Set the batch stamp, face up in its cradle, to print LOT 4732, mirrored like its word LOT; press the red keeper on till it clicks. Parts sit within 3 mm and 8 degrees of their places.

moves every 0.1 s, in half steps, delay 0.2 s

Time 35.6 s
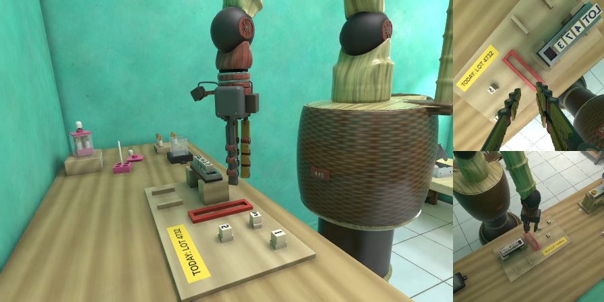C515 R501551383499600501525499597034e544391416

R529520471499460498500
R512506489496482499500
hold
R499496502498500499500
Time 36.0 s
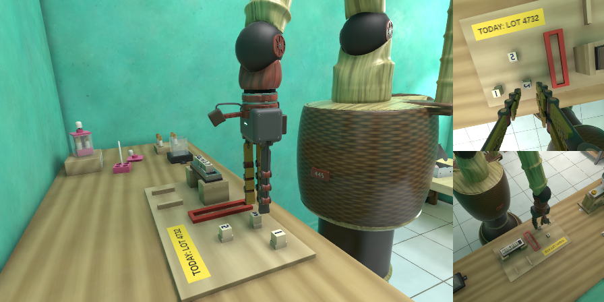C515 R510559371500600501475499597034e546397406

hold
hold
R501502502
R499508504
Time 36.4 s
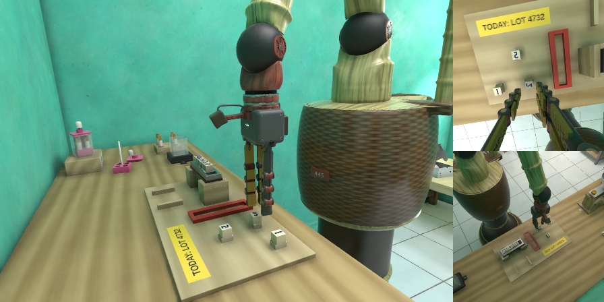C515 R511559371500600500473500596034e546397406

R499516504
R499522504
R501518502
R501510502
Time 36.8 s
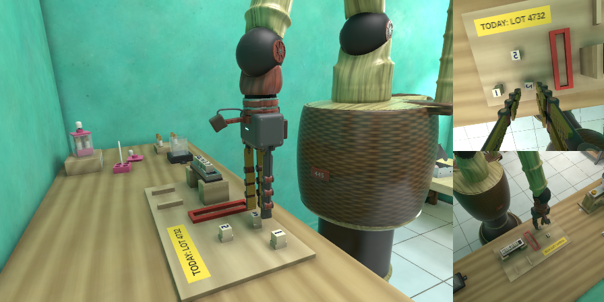C515 R511561371500600500473500596034e544398405

hold
hold
R501496502500500500466
hold
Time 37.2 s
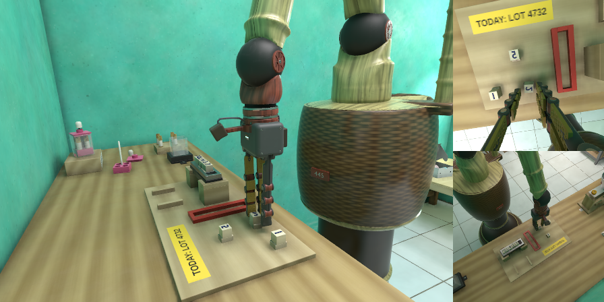C515 R511565371500600500473500596034e543401403

R499498502
hold
hold
hold
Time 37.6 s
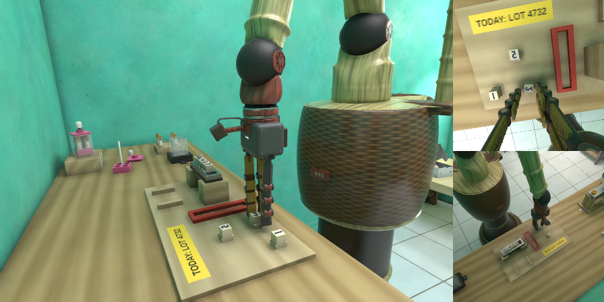C515 R511565371500600500473500596030e543401403

hold
hold
hold
hold
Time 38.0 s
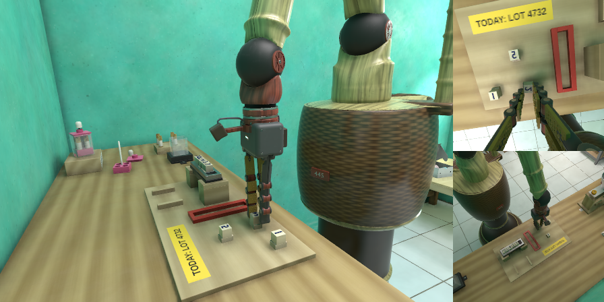C515 R511565371500600500473500596018e543401403

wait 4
R501496504
hold
hold
hold
